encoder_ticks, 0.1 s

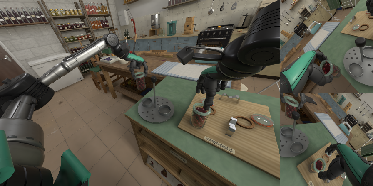R joints 116 28 -82 111 -110 85 -112, 504 26 152, 0 0 -100, 96 26 0, 70, tips 15 4 125, 24 89 126, 7 89 125, -10 40 66, -21 39 60. L joints 117 73 -86 95 97 -69 -3, 580 338 154, -1 0 -100, -90 43 1, 46, tips 15 -17 124, 24 -78 125, 6 -78 125, -10 -42 56, -22 -41 51. Torso joints 148. Base. Camera 191 51 381, 64 50 -58, 53 -84 -14
3364,2372,1117,3311,794,3014,773,70,15,4,125,24,89,126,7,89,125,-10,40,66,-21,39,60,3383,2882,1065,3132,3155,1264,2015,46,15,-17,124,24,-78,125,6,-78,125,-10,-42,56,-22,-41,51,148,0,0,2048

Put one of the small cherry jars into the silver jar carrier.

3350,2381,1105,3326,777,3004,783,71,15,4,125,24,90,126,7,90,125,-10,40,67,-21,39,60,3384,2881,1065,3132,3155,1263,2015,32,18,-47,117,22,-61,122,6,-61,120,-10,-42,56,-21,-41,52,148,0,0,2048
